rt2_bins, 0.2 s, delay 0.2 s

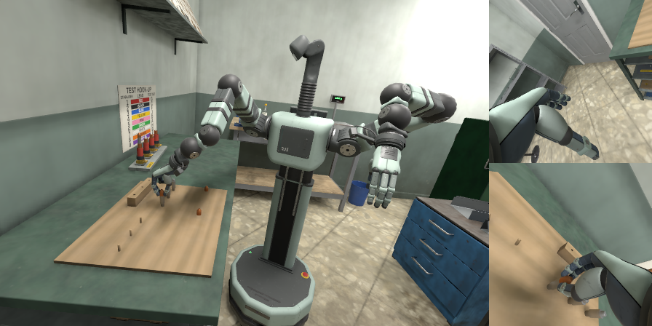R 549 -352 65, 1 0 -100, 24 -97 0, 9, tips 13 29 105, 20 50 105, 5 50 105, -8 34 53. L 505 267 242, 0 0 -100, -100 0 0, 81, tips 13 10 103, 18 -89 104, 3 -89 105, -11 -90 102. Base. Camera 1077 158 455, -87 -35 -34, -41 91 11

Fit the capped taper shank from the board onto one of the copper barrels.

0 127 128 132 128 128 128 255 128 128 128 128 128 128 128 128 128 128 128 128 128 128 128 128 128 128 0 128 128 128 128 128 128 128 128 128 128 128 128 128 128 128
